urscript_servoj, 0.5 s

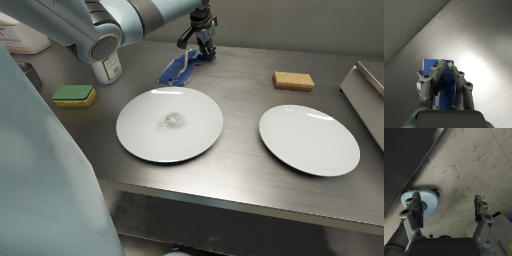R joints 22 20 71 19 -94 -7, 486 -405 839, 0 0 -100, 0 -100 0, 104. L joints 25 37 66 30 -67 -13, 567 581 925, 43 16 -89, 5 -99 -16, 13. Torso joints 561. Camera 117 65 1240, 39 55 -73, 82 -58 0
servoj([0.3908, 0.3518, 1.2340, 0.3258, -1.6350, -0.1148]) # right
rq_move(0) # right
servoj([0.4382, 0.6478, 1.1454, 0.5311, -1.1711, -0.2336]) # left
rq_move(223) # left
set_torso([0.561])

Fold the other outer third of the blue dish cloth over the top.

servoj([0.3924, 0.3503, 1.2323, 0.3234, -1.6353, -0.1150]) # right
servoj([0.4997, 0.6146, 1.0340, 0.4417, -1.1356, -0.1618]) # left
